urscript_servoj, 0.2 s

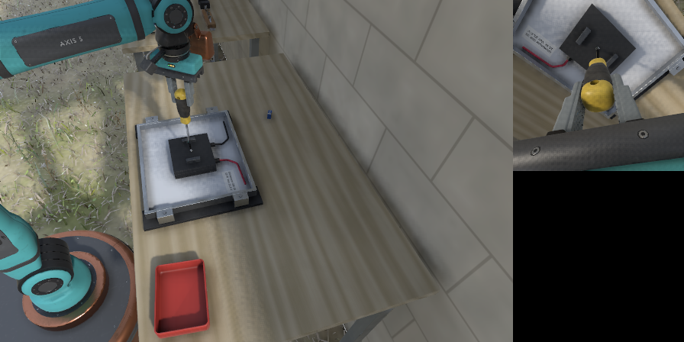R joints 7 -8 95 0 94 -42, 564 -64 220, -1 0 -100, -57 82 1, 31. Camera 293 -721 734, 41 52 -75, 80 -60 3
servoj([0.1271, -0.1379, 1.6523, 0.0008, 1.6370, -0.7340])
rq_move(183)

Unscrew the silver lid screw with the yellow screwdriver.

servoj([0.1297, -0.1401, 1.6544, 0.0023, 1.6287, -0.1346])
rq_move(202)
